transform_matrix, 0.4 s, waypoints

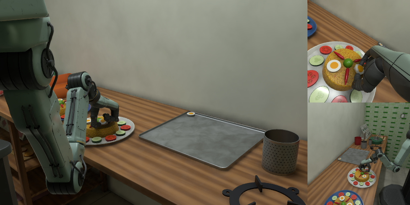R 565 190 46, 4 13 -99, 96 -27 0, 17, tips 22 30 129, 23 81 131, 8 52 88, -13 48 79. Base. Camera -354 -586 547, 82 47 -33, 49 -87 -4
matrix: 0.265 0.964 0.040 0.565 0.954 -0.268 0.135 0.190 0.140 0.002 -0.990 0.046; gripper: 0.017; thumb: 0.022 0.030 0.129; index: 0.023 0.081 0.131; middle: 0.008 0.052 0.088; ring: -0.013 0.048 0.079
base: 0.000 0.000 0.000

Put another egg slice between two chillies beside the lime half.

matrix: 0.265 0.964 0.039 0.565 0.954 -0.268 0.135 0.190 0.140 0.002 -0.990 0.048; gripper: 0.021; thumb: 0.022 0.028 0.129; index: 0.023 0.083 0.131
